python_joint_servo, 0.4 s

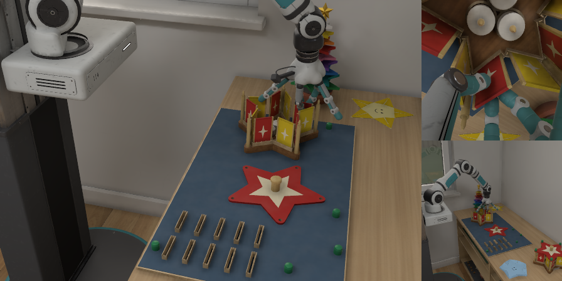R joints -24 52 84 7 41 -60, 628 275 865, 2 10 -99, 20 97 10, 16, tips 0 -16 147, 112 -37 130, 9 13 146, -9 13 147, -110 -36 132. Torso joints 725. Base. Camera 691 -1012 1561, -21 81 -54, 97 25 0
arm.servo_j([-0.415, 0.906, 1.464, 0.130, 0.711, -1.052])
arm.gripper.move(0.016)
arm.move_thumb(0.000, -0.016, 0.147)
arm.move_index(0.112, -0.037, 0.130)
arm.move_middle(0.009, 0.013, 0.146)
arm.move_ring(-0.009, 0.013, 0.147)
arm.move_little(-0.110, -0.036, 0.132)
torso.move(0.725)
base.move(0.000, 0.000, 0.000)

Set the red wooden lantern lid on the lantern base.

arm.servo_j([-0.412, 0.857, 1.482, 0.126, 0.741, -1.051])
arm.gripper.move(0.018)
arm.move_thumb(0.000, -0.017, 0.146)
arm.move_middle(0.010, 0.014, 0.147)
arm.move_ring(-0.010, 0.013, 0.147)
arm.move_little(-0.113, -0.037, 0.129)
